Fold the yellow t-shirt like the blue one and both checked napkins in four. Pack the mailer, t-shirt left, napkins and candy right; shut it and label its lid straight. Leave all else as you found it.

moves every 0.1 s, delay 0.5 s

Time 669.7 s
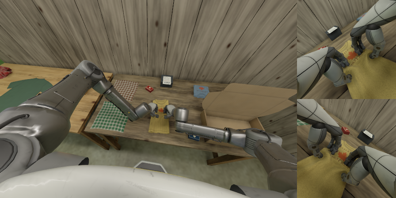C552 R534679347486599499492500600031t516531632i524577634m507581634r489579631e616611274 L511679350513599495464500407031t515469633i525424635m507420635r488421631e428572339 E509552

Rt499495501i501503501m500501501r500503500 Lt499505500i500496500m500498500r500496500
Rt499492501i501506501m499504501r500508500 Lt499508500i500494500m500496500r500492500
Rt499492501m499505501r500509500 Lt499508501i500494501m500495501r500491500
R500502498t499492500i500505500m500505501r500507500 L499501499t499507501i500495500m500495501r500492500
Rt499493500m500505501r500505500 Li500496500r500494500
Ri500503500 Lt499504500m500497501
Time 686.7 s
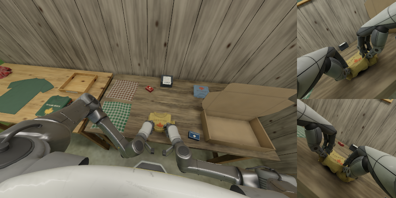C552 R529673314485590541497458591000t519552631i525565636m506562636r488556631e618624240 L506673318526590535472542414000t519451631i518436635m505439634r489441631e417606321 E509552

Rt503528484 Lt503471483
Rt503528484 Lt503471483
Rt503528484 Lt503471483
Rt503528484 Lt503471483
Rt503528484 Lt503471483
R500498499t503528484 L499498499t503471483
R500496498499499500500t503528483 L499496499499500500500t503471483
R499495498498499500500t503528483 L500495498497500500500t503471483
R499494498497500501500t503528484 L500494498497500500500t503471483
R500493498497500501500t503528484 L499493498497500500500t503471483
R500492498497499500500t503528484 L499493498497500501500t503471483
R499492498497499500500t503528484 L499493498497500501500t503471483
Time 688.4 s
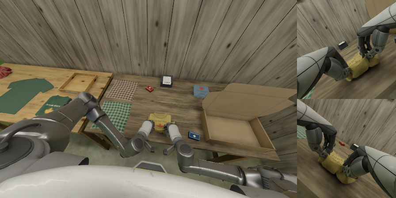C552 R529670313484592536496463593000t519552631i525565636m506562636r488556631e620623241 L506670317525592530471536411000t519451631i518436635m505439634r489441631e416604321 E509552

R500488498496499500500t503528484e505493512 L500489499496501500500t503471483
R500488499495499500500t503528484 L500488499496500501500t503471483
R499487499495499500500t503528484 L499487499496500501500t503471483
R500486499496500500500t503528484 L499486499495501501500t503471483e497485507
R500485499495500500500t503528484 L500485499495501501500t503471483e498483509
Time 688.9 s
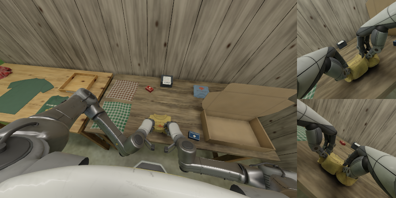C552 R529666312483594530496469595000t519552631i525565636m506562636r488556631e621621243 L505665316525594523470530409000t519451631i518436635m505439634r489441631e415600324 E509552

R500484500495500500500t503528483 L500483500495500501500t503471483e498484508
R499481500495499500500t503528483 L499481500495500501500t503471483e497484507
R499478500495500501500t503528484 L499478500495500501500t503471483e497482508
R500475500495500500500t503528484 L500476500495500501500t503471483e498481508
R500474500494500500500t503528484 L500475500495500501500t503471483e499479508
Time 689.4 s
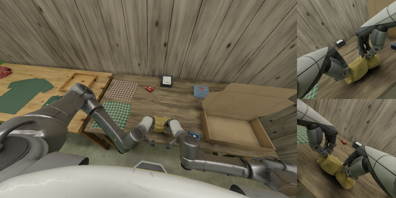C552 R529659312482596521495478597000t519552631i525565636m506562636r488556631e623618248 L505659316523596515468522408000t519451631i518436635m505439634r489441631e413594326 E509552

R498477500495500500500t503528484e494501509 L500477500496500501500t503471483
R496483500497499500500t503528484e479528482 L500484499497500501500t503471483
R495487500498499500500t503528484e457553458 L499488499497500501500t503471483
R493486501500499500500t503528483e426568445 L499490499498500501500t503471483
R500489500498501499500t503528483e404565439 L501490499498501501500t503471483e502485506
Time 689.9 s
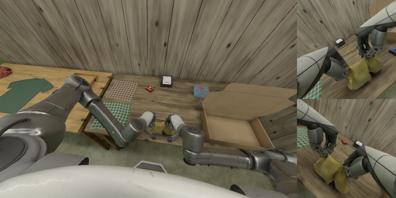C552 R529648312481598511495487599000t519552631i525565636m506561636r488556631e624614256 L506648315522598505468512406000t519451631i518436635m505439634r489441631e412585331 E509552

R507494498496502499500t503528484e389550446 L505490496496502500500t503471483e524450520
R506494498495502499500t503528484e411527473 L502490499495501500500t503471483e547409530
R503496501496501499500t503528484e455509499 L497494505496499502500t503471483e536423519
R502500505497500499500t503528484e492500511 L498498508496498502500t503471483e509466504
R501503508497500500500t503528484e511497516 L501503509497499501500t503471483e495491499
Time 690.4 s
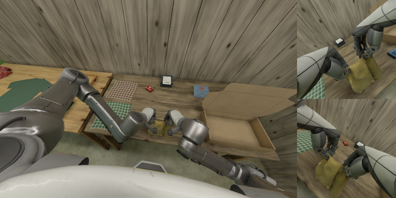C552 R527639313480598506493493600000t519551631i525565636m506561636r488556631e606632244 L505640315520598500468506405000t519451631i518436635m505439634r489441631e411578333 E509552

R501505512t503528483e513497516 L500505512497500501500t503471483
R502507515498501500500t503528483e508497513 L501507514t503471483
R503508516498501500500t503528484e510496514 L502508516498500500500t503471483
R503509516498500501500t503528484e511496514 L503509516497500500500t503471483
R503510515497500501500t503528484e507497513 L502510515496500500500t503471483
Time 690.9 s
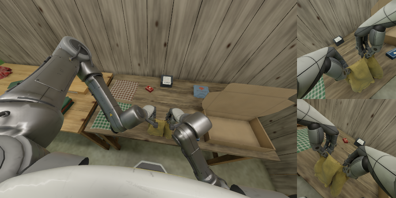C552 R529638313480598498494501600000t519552631i525565636m506561636r488556631e572646232 L506638317519598492468499405000t519451631i518436635m505439634r489441631e424550342 E509552

R503511515496500500500t503528484 L502511516497500501500t503471483
R502514516496500500500t503528483 L502513516497500501500t503471483
R502515517497500501500t503528483 L502516516496500500500t503471483
R503516517497500501500t503528484 L502516517496500500500t503471483
R503516516497501500500t503528484 L502515517497500501500t503471483
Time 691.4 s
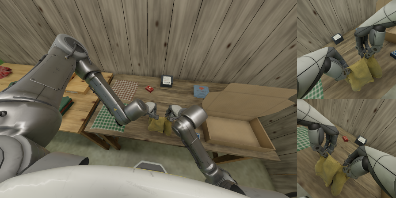C552 R530643322479598493495506600000t519552631i525565636m506561636r488556631e578644239 L507643325518598487468493406000t519451631i518436635m505439634r489441631e422548341 E509552

R503515516497501500500t503528484 L502515516497500501500t503471483e505503501
R503515515497500500500t503528484 L502514515497500500500t503471483e505502501
R503514514497500500500t503528484 L502513515496499500500t503471483
R502512514497501501500t503528483 L502513515496499500500t503471483
R502513514497501501500t503528483 L502513514497500500500t503471483
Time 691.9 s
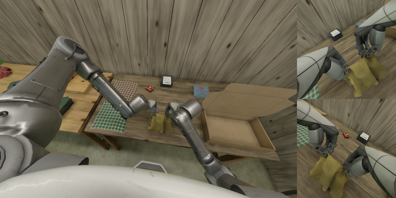C552 R532651331479597485495514599000t519552631i525565636m506561636r488556631e579643245 L508651334517597480468486406000t519451631i518436635m505439634r489441631e421550341 E509552

R502512514497500501500t503528484 L502512513497500500500t503471483
R502511513497500501500t503528484 L501512513497499501500t503471483
R503511512497501501500t503528484 L501511513497499501500t503471483
R502510512497501500500t503528484 L502509512497500500500t503471483
R502509511497500500500t503528484 L502509511497500500500t503471483
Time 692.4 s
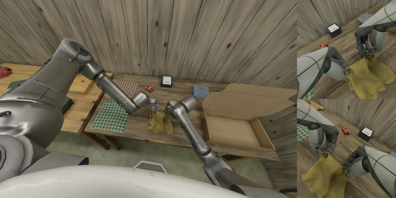C552 R533659339477595479495521598000t519552631i525565636m506561636r488556631e579641251 L510659343516595473468479407000t519451631i518436635m505439634r489441631e423552341 E509552

R502508510497500501500t503528483 L501508510497500500500t503471483e512499502
R502506510t503528483 L501507509498500500500t503471484
R502506509499500500500t503528484 L501505509499500500500t503471484
R501505508499500500500t503528484e502494510 L501504509499499500500t503471483
R501505507499501500500t503528484e506492510 L501505508499499500500t503471483
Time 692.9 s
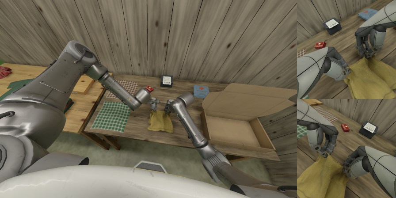C552 R534666346476593472495527596000t519552631i525565636m506561636r488556631e578639257 L511666350515593467469473409000t519450631i518436635m505439634r489441631e427554342 E509552

R502504507499501500500t503528484e508492510 L501505506498500500500t503471483
R501503506499500501500t503528484e508493511 L501504506t503471483
R501503506499500501500t503528483e505495510 L501503506499500500500t503471483
R502503505499500500500t503528483 L500503505t503471483
R501502505499500500500t503528484 L500502505499499500500t503471483
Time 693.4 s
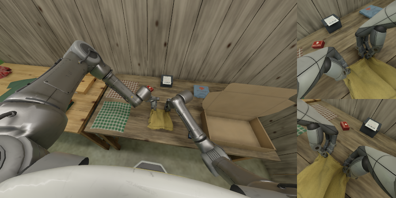C552 R534669352475592469495531595000t519552631i525565636m506561636r488556631e578637262 L511669355516592463469469410000t519450631i518436635m505439634r489441631e431554342 E509552

R500502504t503528484 L500502504t503471483
R500501502t503528484 L500501502t503471483
Rt503528484 Lt503471483
Rt503528484 Lt503471483
Rt503528483 Lt503471483
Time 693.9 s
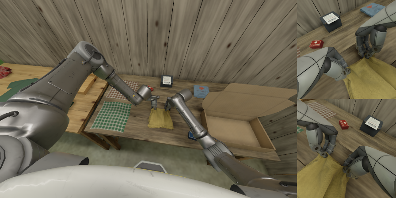C552 R535672355475591467495533594000t519552631i525565636m506561636r488556631e581635267 L512672359516591461469467411000t519450631i518436635m505439634r489441631e434554342 E509552

Rt503528483 Lt503471483
R500499499499500501500t503527485i496475489 Lt502476487i504520492m500507497
R501499500t501515493i497482493m500492496r500502500 L500499500t501481491i504517494m501505498
R501499501500500500500t498496501i497494498m500498499r500506500 L500499501t501483492i502516494
R500499501t497487503i497500499m500502499r500507500 Lt500493497i500511497m500503499r500499500
Rt498487503i499499499m500501499 L500499500t498506501i501503499m500499500r500495500
R500498500t498486502i499503500m500505500r500505500 Lt497514503i501499500m500496501r500493500
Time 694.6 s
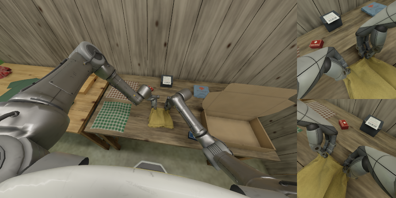C552 R535672356474591466495534594000t519552631i525565636m506561636r488556631e580634268 L512672360516590460470466411000t519450631i518436635m505439634r489441631e435555342 E509552

Rt499494501i499502501m500503501r500503500 L500498500r500496500
R500498500t499496500i500505500m500505500r500505500 Lt498512502i500494501m500495501r500495500
R500498500t500500499i500502500m500502500r500502500 L500498499t499504500i500498500m500498500r500498500
R500498500t500497500i500505500m500504500r500504500 L500498499t499504500i500496500m500496500r500495500
R500498500t500499500i500502500m500502500r500502500 L499497499t500501500i500499500m500498500r500499500
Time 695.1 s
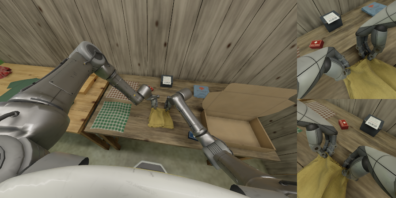C552 R535672357474590466495534594006t517541634i525562635m506562635r488563631e580634268 L512672360516590460470466411000t518452632i525437635m506438634r489439631e436555342 E509552

Rt499496500i500504500m500504500r500504500 L499497499t499504500i500496500m500496500r500496500
R500497499t500498500i500502500m500502500r500502500 L500497499t500502500i500498500m500498500r500498500
R500495498501500499500t499496500i500503500m500503500r500503500 L500496499501501501500t499503500i500496500m500496500r500496500
R500492498503500499500t500498500 L499493498502501501500i500498500m500498500r500498500
R501488497504500498500t500497500i500503500m500503500r500503500 L499487497504501501500t500503500i500497500m500497500r500497500
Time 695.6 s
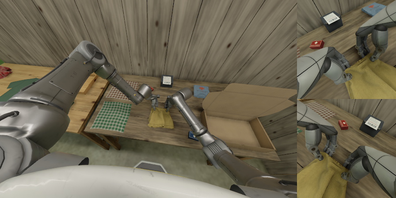C552 R535672357474590466495534594018t516533634i525568635m506568635r488568631e580633269 L512672361516590460470466411018t516467634i525433635m506433635r489432631e436554342 E509552

R502484495504499498500 L498483495505501501500
R502481493504499497500t500497500i500502500m500502500r500502500 L497481494505501501500t500503500i500497500m500498500r500498500
R503483493504499497500 L497483494505501501500
R503489492504499498500t500499500i500501500 L496489493505501502500i500499500m500499500r500499500
R504494489504499497500 L496495490505501502500
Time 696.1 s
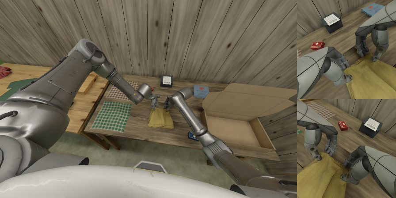C552 R535670357475591467495532594027t515529634i525572635m506573635r488573631e581634268 L512670361515591461469467411027t515471634i525428635m506427635r489427631e436552342 E509552

R504497485505500497500 L495498486505501502500e498502500
R504499481505500497500 L494499482505501502500e495503499
R504500476505499497500 L493499478506501502500e494508499
R504500473505499496500 L493500475506500502500e495509499
R504500471505499496500 L493501474505500502500e496510499
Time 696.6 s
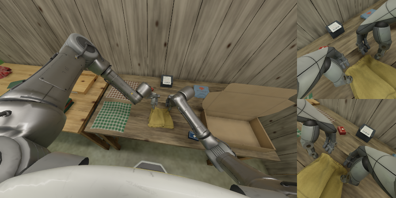C552 R537662355480595475495525597033t515526634i525575635m506575635r488576631e583634266 L510662359512595470469475408033t515474634i525424635m506425635r489424632e431548342 E509552

R504500472504500497500 L493501474505501502500e497509499
R504502473504500497500 L493501474505501502500e498511499
R504501475504499497500 L494501476506501501500e496516498
R502501478504499497500 L495501479505501501500e493519497
R501501483504499497500 L496501483505500502500e497516498
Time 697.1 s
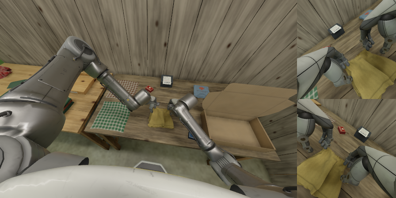C552 R540662345486598484496516599033t515526634i525575635m506575635r488576631e587638254 L507662350508598481468484406033t514474634i525424635m506425635r489424632e428550342 E509552

R500502487503499497500 L496502486504500502500
R500503491502500498500 L497503489503500501500
R500505493502500499500 L498505491502500501500
R499507494501500499500 L499507492501500501500
R499508494501500498500 L499508492501500501500
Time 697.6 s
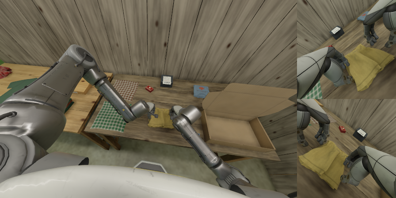C552 R542662332492599493496507600033t515526634i525575635m506575635r488576631e590640239 L503662338505599491467493406033t514474634i525424635m506425635r489424632e425558341 E509552

R500509495 L499509494501500501500
R500510495501500499500 L499510495501500501500
R500511496 L499511495501500501500e499516496
R499511497501500499500 L499510495501500501500e496517495
R499510497 L499510496e496516495
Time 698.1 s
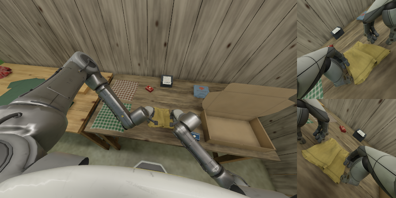C552 R542665327496600497495503600033t515526634i525575635m506575635r488576631e590641233 L502665332503600496467497405033t514474634i525424635m506425635r489424632e426564340 E509552

R500509497501500499500 L499510497501500501500
R500509498 L499509498
R500508499501500499500 L500508499501500500500
R500507499 L500507499501500500500
hold
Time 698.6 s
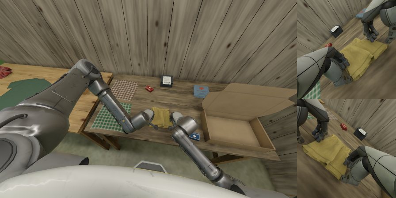C552 R542671325498600498495501600033t515526634i525575635m506575635r488576631e590642229 L501671330501600498468498405033t514474634i525424635m506425635r489424632e426572339 E509552

R499500499
hold
hold
hold
hold
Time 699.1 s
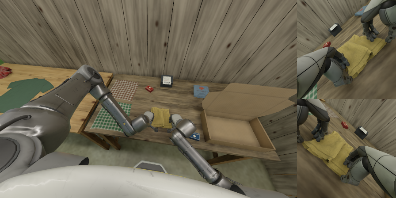C552 R542676325500600500495500600033t515526634i525575635m506575635r488576631e589642226 L501676329500600499468499405033t514474634i525424635m506425635r489424632e426577337 E509552

L500499499
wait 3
R500500499 L500500499
R500501499 L500501499
R500501499 L500502499
R500501499 L500502499
L500502499
R500501499 L500502500
L500502500
R499501499 L499502499
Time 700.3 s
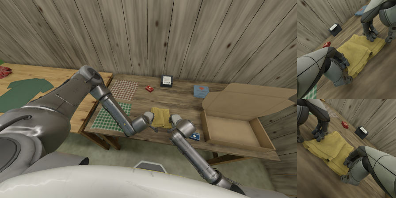C552 R542676325499600500495500600033t515526634i525575635m506575635r488576631e589642226 L501676329500600499468499405033t514474634i525424635m506425635r489424632e426577337 E509552

R499501499 L499502499
R500501499 L499502499
R500501499 L500502499
R500501499 L500502499
L500502499
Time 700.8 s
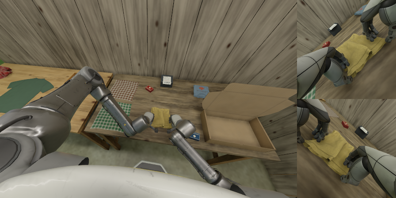C552 R542677325499600500495500600033t515526634i525575635m506575635r488576631e589642226 L502677329500600499468499405033t514474634i525424635m506425635r489424632e427579337 E509552

R500501500t500501500i500499500r500499500 L499502499t500498500i500501500m500501500r500502500
R500502500t500504500i500498500r500496500 Lt500496500r500504500
Rt501511498i500494499m500497500r500495500 Lt501489498i499505499m500503499r500506500
Rt502518495i499490498m500495499r500495500 Lt501484496i499509498m500505499
Rt501514496m500495499r500496500 L499502498t501489497i499507499m500504499r500503500
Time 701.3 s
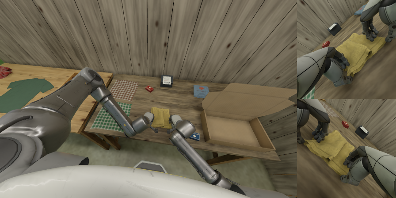C552 R542678325499600500495500600033t515526634i525575635m506575635r488576631e589642226 L502679330500600500468500405033t514474634i525425635m506425635r489424632e427580337 E509552

R499501499t499504499i500497499 L500502498t499498500i500503500r500502500
Rt498496502i501501501r500497500 Lt499504501r500503500
R500501499t498494502i501502501m500500501 Lt498505502i500499501m500500501
R500501499t498495502i500502501r500498500 Lt499504501r500502500
R500501499r500498500 L499502499t499503501
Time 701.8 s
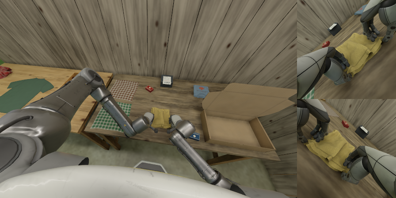C552 R542678325499600500495500600017t517537632i524569634m506572635r488571631e589642226 L501679330500600500468500405019t516463633i524429634m506428634r489430632e426580336 E509552

R500502499t499497501 Lr500502500
Lr500501500
Lt500501500
Ri501503501
R500502499t500499500
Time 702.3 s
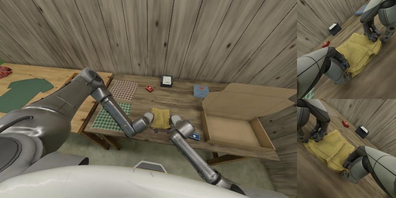C552 R542679325499600500495500600014t516537633i524566634m506569635r488566631e589642226 L502679330500600500468500405017t516464633i524432635m506430635r489433632e427580337 E509552

Rt500498500r500501500 Lt500501501i501498501r500499500
Rr500503500 Lt500502501r500495500
Rt500498501r500504500 Lt500498499i500499500r500498500
Rr500502500 Lt501492498i500502500m500502500r500502500
Rt500502500r500499500 Lt501484496i499507499m500505499
Rt501516495i499495499m500496499r500496500 Lt502477492i499512497m500507498
Rt503526491i499489497m500493498 Lt502479491i499513495m500507497r500502500
R500502499t503527488i498487495m500492497 Lt500488495i499509497m500505499r500503500
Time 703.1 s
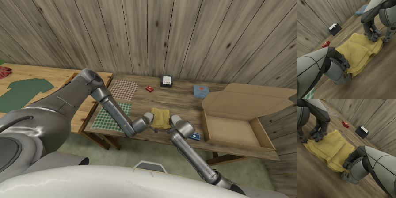C552 R542679325499600500495500600019t516533634i525566634m506569635r488567631e589642226 L502679330500600500468500405020t516468634i525432635m506430635r489432632e426580337 E509552

R500502499t502523489i498486495m500492497r500498500 L500502498t500490496m500502500
Rt502523488i498485494m499492497 Lt500488495i499510497m500502500r500502500
Rt502524487i498484493m499492497r500498500 Lt501481491i498515495m500505499r500502500
Rt502525487i498482493m499491497r500498500 Lt502479489i498516494m500506498
Rt502525487m500491497r500498500 Lt503474486i497519492m500507497r500502500
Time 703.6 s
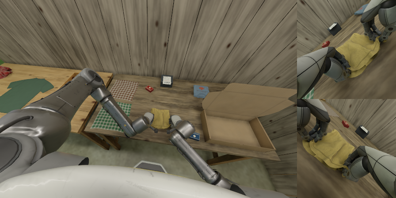C552 R542679325499600500495500600001t518547630i524562633m506565634r488565631e589642225 L502679330500600500468500405000t519452630i524437634m506438632r489436632e426580336 E509552

Rt503526486i499481492r500498500 Lt503473486i497520492r500502500
Rt503527486i498480492m500491497r500498500 Lt503473485m499506497
Rt503526486m500491496r500498500 Lt503473485i498522491m499507497
Rt503526486m500491496 L498502500t503472485r500501500
Rt503527486i499478491r500498500 Lt503473485
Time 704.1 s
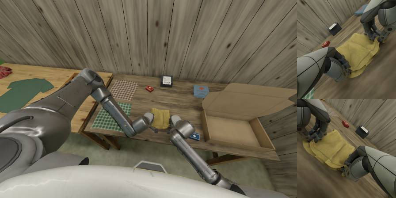C552 R542679325499600500495500600000t518548630i523563634m506562634r488562631e589642226 L502679330500600500468500405000t519452630i524437634m506441633r489439632e427580337 E509552

Rt503527486 Lt503473485
R500502499t503527485m499492497 Lt503473485
Rt503527485i495479491r500499500 Lt503473485
Rt503527485m500491496r500499500 Lt503473485
Rt503528485m500491496r500499500 Lt503473485
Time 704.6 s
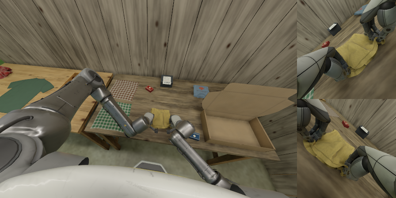C552 R542679325499600500495500600000t519549630i522563635m506559633r488559631e589642226 L502679330500600500467500405000t519450631i518435635m505443632r489441632e427580337 E509552

Rt503528484r500498500 Lt503473485
Rt503528484 Lt503473485
R500501499t503528484i492480491m500490495 L499501500t503473485
R500498500499500500500t503528484 L498499501499500501500t503473485
R501495502498500499500t503528484i495478490 L498496503t503473485
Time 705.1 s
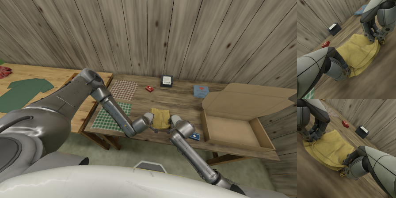C552 R542679325499600500495500600000t519550631i529560634m507559634r488557631e589642226 L502679330500600500467500405000t519450631i518435635m505443632r489442632e426580337 E509552

R501492503498500499500t503529483i501474488m499492496 L499493503498500501500t503473485
R501490503498500500500t503528484 L499490503498500501500t503473485i503524490r500501500
R502489503498500500500t503528484i496475489m499491496 L499488503498500501500t503473485
R502488502497500500500t503528484i494476489 L499487504498500501500t503473485
R502487503497500499500t503528484 L499487504497500501500t503473485e499482505
R501487504497500499500t503528484r500499500 L499487505497500501500t503473485e500481505
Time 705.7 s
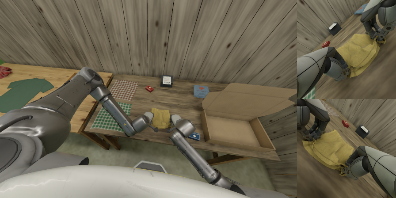C552 R543678326500600498495502600000t519551631i523563636m507558633r488555631e589642227 L501678330499600499467498405000t519450631i518435635m505443632r489442632e426579337 E509552

R501487504497500500500t503528484m500491496 L499487505497500501500t503473485i504525490m501506498e499482504
R502487504497499500500t503528484 L499487505497500501500t503473485
R502487504497499500500t503528484 L498488504498500501500t503473484
R502488503497500499500t503528484 L499488504498500501500t503473484i503526489m500507497r500501500
R501489503t503528484 L499489504498500501500t503473484
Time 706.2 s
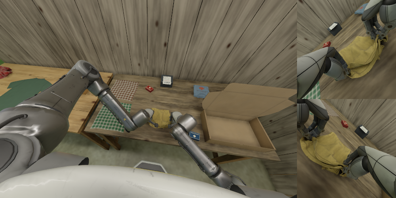C552 R544672327500600494495506600000t519551631i528562636m505558634r488555631e589642232 L501672333498600494467493406000t519449631i517435635m505443632r489443632e425572339 E509552

R501490503498500500500t503528484m500490495 L499490503498500501500t503473484
R501492502498500500500t503528484 L499492502t503474485i496526489m500509496r500501500
R501494501t503528483 L499494502499500500500t503474485
Rt503528483 Lt503473485
Rt503528484 Lt503473484
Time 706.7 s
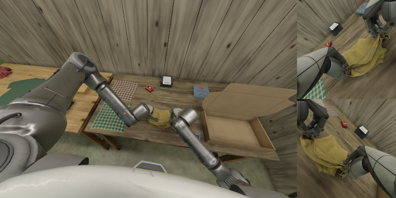C552 R545665329501599488495512599000t519552631i528562636m505558634r488554631e590641239 L500666335496599489468488406000t519448630i523435636m506442634r489443632e424564340 E509552

R500499499t503528484 Lt503473484i497527488r500501500
Rt503528484 Lt503473484
Rt503528483 Lt503473484i496527488
Rt503528483 Lt503473484m499510495
Rt503528483 Lt503472484
